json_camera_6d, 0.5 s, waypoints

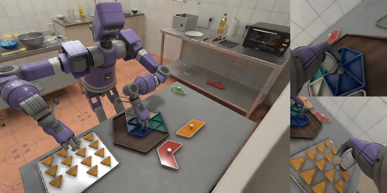R -329 213 681, -2 79 62, 87 31 -38, 34, tips 15 22 125, 23 71 125, 6 71 125, -10 40 66. L -24 170 898, -2 79 62, -67 -47 57, 28, tips 15 -21 124, 23 -61 125, 7 -68 125, -10 -43 56. Base. Camera 1602, 2 -79 -62
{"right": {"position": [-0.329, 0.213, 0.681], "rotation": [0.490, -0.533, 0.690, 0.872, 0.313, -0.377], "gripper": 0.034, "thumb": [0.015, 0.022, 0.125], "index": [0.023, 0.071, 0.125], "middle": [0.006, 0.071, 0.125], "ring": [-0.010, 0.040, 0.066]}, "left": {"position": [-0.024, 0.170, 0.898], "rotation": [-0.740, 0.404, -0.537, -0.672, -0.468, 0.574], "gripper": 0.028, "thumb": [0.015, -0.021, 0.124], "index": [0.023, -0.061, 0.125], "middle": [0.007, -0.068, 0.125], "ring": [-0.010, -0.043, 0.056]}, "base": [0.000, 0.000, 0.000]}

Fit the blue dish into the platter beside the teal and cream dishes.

{"right": {"position": [-0.329, 0.213, 0.681], "rotation": [0.490, -0.533, 0.690, 0.872, 0.313, -0.377], "gripper": 0.034, "thumb": [0.015, 0.022, 0.124], "index": [0.023, 0.071, 0.125], "middle": [0.006, 0.071, 0.125], "ring": [-0.010, 0.040, 0.066]}, "left": {"position": [-0.025, 0.174, 0.901], "rotation": [-0.741, 0.403, -0.538, -0.672, -0.468, 0.574], "gripper": 0.023, "thumb": [0.015, -0.023, 0.124], "index": [0.023, -0.060, 0.125], "middle": [0.007, -0.067, 0.125], "ring": [-0.010, -0.042, 0.056]}, "base": [0.000, 0.000, 0.000]}
